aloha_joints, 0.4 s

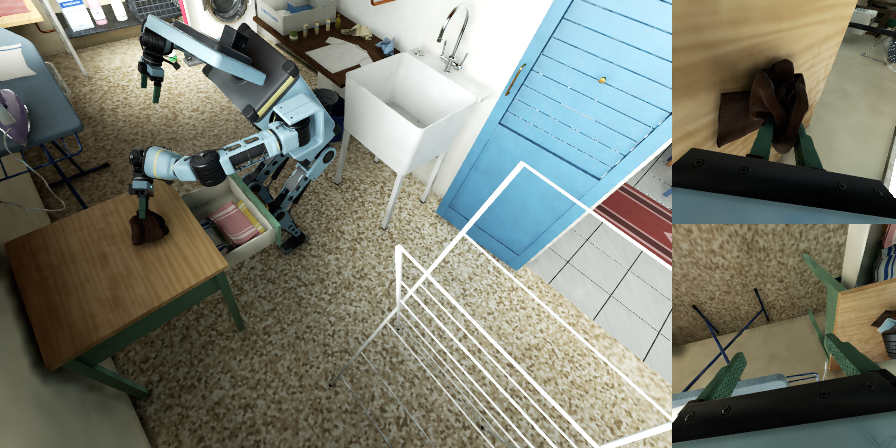R joints 116 76 -52 140 91 -100 62, 406 -316 962, 41 0 -91, 0 100 0, 110. L joints 118 -1 -105 64 44 -105 44, 655 100 775, 46 68 -57, 15 57 81, 26. Torso joints 292. Base. Camera 645 1052 1806, -43 -40 -81, -77 62 10
[2.051, -0.025, -1.837, 1.112, 0.772, -1.828, 0.767, 0.24, 2.033, 1.321, -0.900, 2.445, 1.581, -1.748, 1.081, 1.00, 0.292, 0.000, 0.000, 0.000]

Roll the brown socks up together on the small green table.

[2.091, 0.035, -1.718, 1.203, 0.844, -1.829, 0.766, 0.36, 2.033, 1.321, -0.900, 2.445, 1.581, -1.748, 1.081, 1.00, 0.292, 0.000, 0.000, 0.000]
